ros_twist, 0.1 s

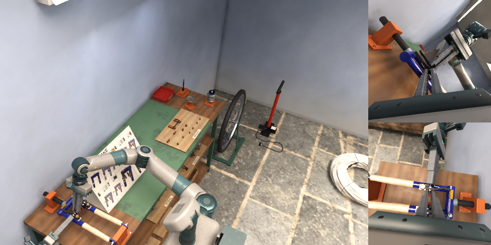R 663 27 127, 0 34 -94, 100 0 0, 11. L 663 78 107, 1 -100 -1, -46 -1 89, 9. Base. Camera -181 648 1568, 31 -69 -66, -89 -46 6

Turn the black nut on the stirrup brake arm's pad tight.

right_twist: {linear: {x: 0.000, y: 0.000, z: 0.000}, angular: {x: 0.00, y: 0.00, z: 0.00}}
right_gripper: {position: 0.000}
left_twist: {linear: {x: 0.000, y: 0.000, z: 0.000}, angular: {x: -0.02, y: -2.07, z: 0.02}}
left_gripper: {position: 0.000}
cmd_vel: {linear: {x: 0.000, y: 0.000}, angular: {z: 0.00}}
